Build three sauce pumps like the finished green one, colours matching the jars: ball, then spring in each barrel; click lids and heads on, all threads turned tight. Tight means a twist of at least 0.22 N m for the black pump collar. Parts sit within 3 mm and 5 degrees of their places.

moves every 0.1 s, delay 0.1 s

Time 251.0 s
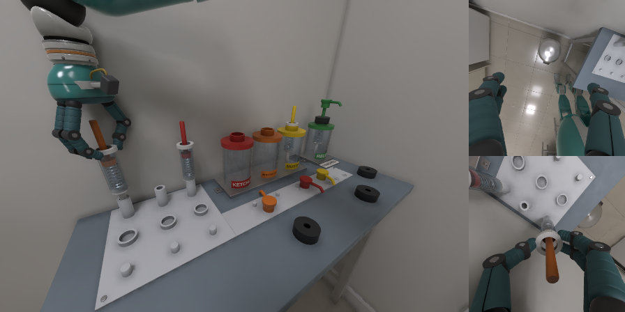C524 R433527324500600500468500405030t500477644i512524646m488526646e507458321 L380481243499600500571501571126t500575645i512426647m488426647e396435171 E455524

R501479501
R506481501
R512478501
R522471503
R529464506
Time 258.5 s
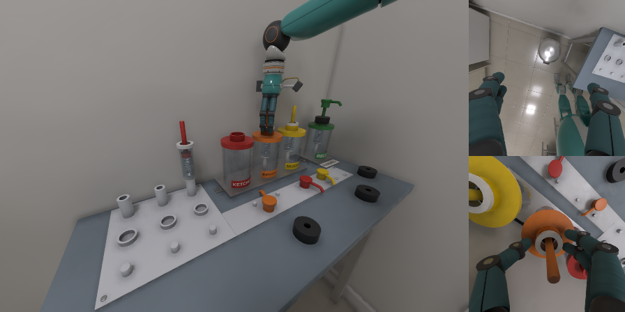C524 R526529374499600496468496405050t500467645i512536647m488532646e582451329 L380481243499600500571501571126t500575645i512426647m488426647e396435171 E455524

R500498500i500498500
R500493500
R500487499
R501480497
R502473495
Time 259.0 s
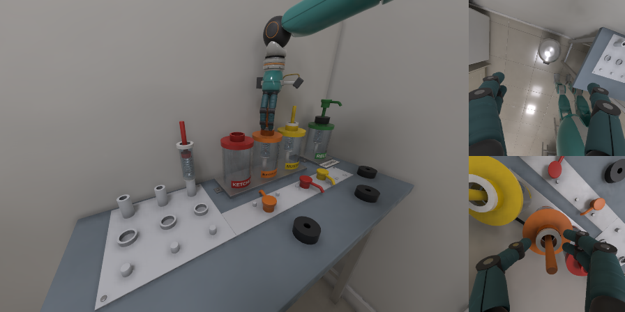C524 R526526374498600497468496405049t500466645i512534647m488533646e583450329 L380481243499600500571501571126t500575645i512426647m488426647e396435171 E455524

R501462491
R498453486
R490450482501501500500
R480455479t500498501i500501500m500501501
R468466477500500499500
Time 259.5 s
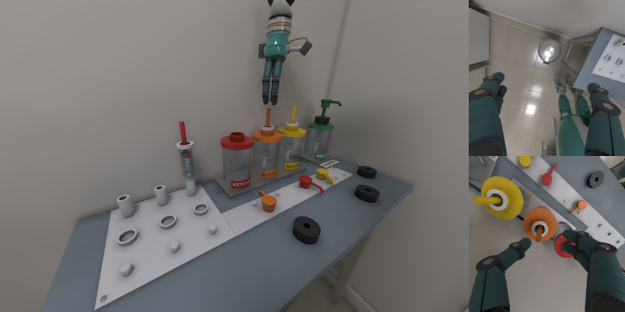C524 R525505368498600498467497406049t500466645i512533647m488533646e587445326 L380481243499600500571501571126t500575645i512426647m488426647e396435171 E455524

R458479476m500501500e474490508
R452492477e468492509
R449501478500500500500e464496510
R449509480501500500500e462498509
R450516481
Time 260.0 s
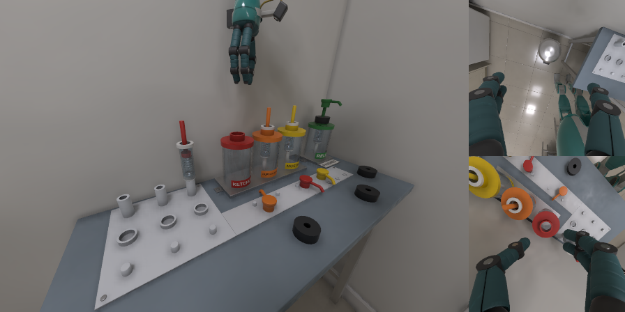C524 R503494356499600498467498406052t500464646i512534647m488534646e573441329 L380481243499600500571501571126t500575645i512426647m488426647e396435171 E455524

R451522482
R453527485
R457533488
R462537490501500500500
R471538493
